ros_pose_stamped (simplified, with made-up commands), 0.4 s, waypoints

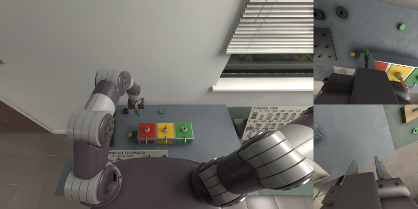R 178 -439 983, 1 -1 -100, -28 -96 0, 52. L 494 125 962, -1 1 -100, 0 -100 -1, 10. Base. Head 0 55. Camera 15 -2 1734, 57 0 -82, 0 -100 0
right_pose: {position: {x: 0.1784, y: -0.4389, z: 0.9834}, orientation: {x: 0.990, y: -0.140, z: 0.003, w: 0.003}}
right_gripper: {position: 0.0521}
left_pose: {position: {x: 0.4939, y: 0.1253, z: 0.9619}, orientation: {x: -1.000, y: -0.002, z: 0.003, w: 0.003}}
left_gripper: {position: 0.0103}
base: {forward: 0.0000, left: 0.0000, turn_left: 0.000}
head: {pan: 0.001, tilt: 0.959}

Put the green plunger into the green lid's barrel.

right_pose: {position: {x: 0.1784, y: -0.4389, z: 0.9835}, orientation: {x: 0.990, y: -0.140, z: 0.003, w: 0.002}}
left_pose: {position: {x: 0.4744, y: -0.0184, z: 0.9880}, orientation: {x: -1.000, y: -0.002, z: 0.003, w: 0.003}}
left_gripper: {position: 0.0072}
base: {forward: 0.0001, left: 0.0000, turn_left: 0.000}
head: {pan: 0.004, tilt: 0.960}
